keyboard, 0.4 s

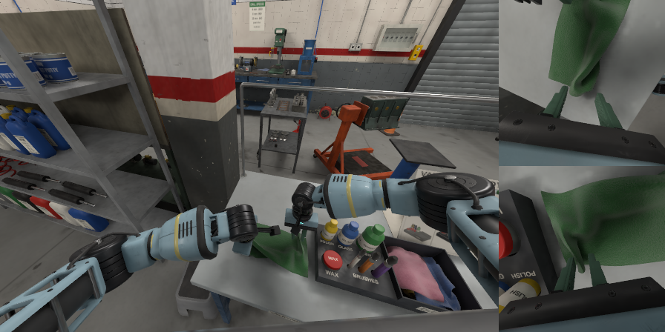R 190 619 343, 4 99 -12, -96 7 26, 25. L -3 555 294, 7 95 30, -24 31 -92, 51. Base. Camera 1455, 0 62 79, 100 0 0

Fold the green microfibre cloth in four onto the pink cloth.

R> a2 r20 i1 j3 z5 L> a1 f24 w7 i9 l2 x3
